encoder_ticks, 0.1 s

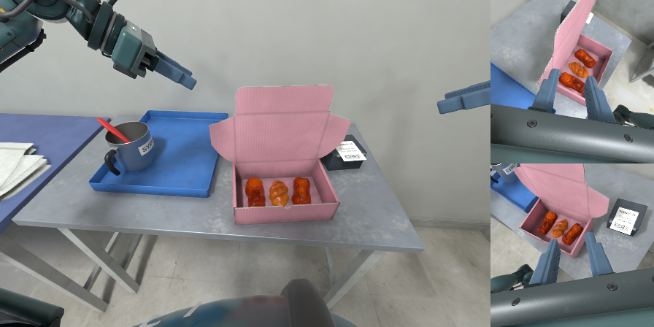R joints 56 43 -10 106 -93 99 -11, 494 -230 374, 43 63 -65, 82 -57 -1, 34. L joints 89 70 -63 107 -69 66 -16, 489 224 374, 44 -64 -63, -82 -57 0, 34. Torso joints 417. Base. Camera 111 18 531, 72 17 -68, 23 -97 0
2691,2540,1933,3248,987,3169,1921,34,3056,2842,1332,3271,1266,2795,1868,34,417,0,0,2048

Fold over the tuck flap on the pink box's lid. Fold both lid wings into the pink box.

2690,2540,1933,3247,987,3168,1920,34,3056,2841,1332,3269,1266,2796,1868,34,417,4,-33,2092
